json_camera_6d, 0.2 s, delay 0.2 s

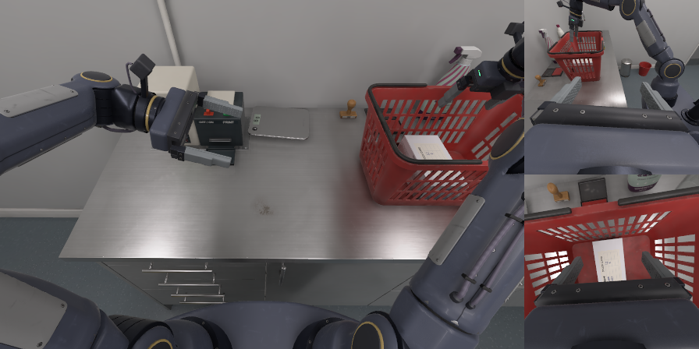R 522 -182 641, -1 31 95, 100 5 0, 110. L -57 -72 451, 96 24 15, -12 83 -55, 110. Camera 1543, 0 -62 -78
{"right": {"position": [0.522, -0.182, 0.641], "rotation": [0.049, -0.950, 0.309, 0.999, 0.050, -0.005], "gripper": 0.110}, "left": {"position": [-0.057, -0.072, 0.451], "rotation": [0.257, -0.512, -0.820, -0.116, 0.826, -0.552], "gripper": 0.110}}

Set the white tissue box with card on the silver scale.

{"right": {"position": [0.515, -0.125, 0.720], "rotation": [0.004, -0.949, 0.317, 1.000, 0.003, -0.005], "gripper": 0.110}, "left": {"position": [-0.057, -0.071, 0.450], "rotation": [0.256, -0.511, -0.820, -0.117, 0.826, -0.551], "gripper": 0.110}}
